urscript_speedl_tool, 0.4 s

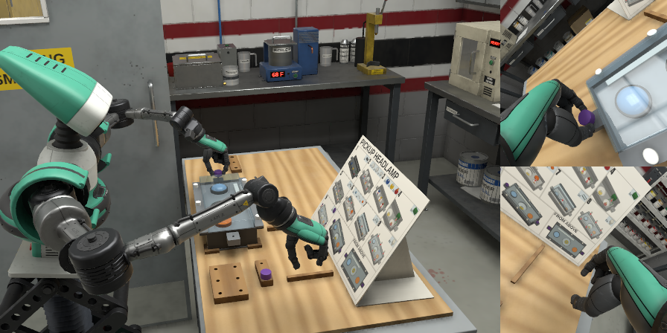R 110 637 919, 1 100 1, 99 -1 17, 22, tips 15 21 124, 16 73 126, 6 44 74, -10 40 66, -22 39 59. L -132 674 1515, 0 100 0, -98 0 -18, 12, tips 15 -29 124, 15 -66 125, 7 -45 62, -10 -42 56, -22 -42 51. Base. Camera 773, -1 40 92, 100 3 0

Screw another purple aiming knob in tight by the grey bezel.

speedl(in_tool([0.000, 0.000, 0.000, 0.00, 0.00, 0.00]), a=5) # right
rq_move(196) # right
set_thumb([0.000, 0.000, 0.000]) # right
set_index([0.000, 0.000, 0.000]) # right
set_middle([0.000, 0.000, 0.000]) # right
set_ring([0.000, 0.000, 0.000]) # right
set_little([0.000, 0.000, 0.000]) # right
speedl(in_tool([-0.001, -0.001, 0.022, 0.00, 0.00, 0.00]), a=5) # left
rq_move(255) # left
set_thumb([-0.003, -0.002, 0.000]) # left
set_index([0.000, 0.000, 0.000]) # left
set_middle([0.000, 0.000, 0.000]) # left
set_ring([0.001, -0.004, -0.002]) # left
set_little([0.000, 0.000, 0.000]) # left
set_base([0.000, 0.000, 0.000])
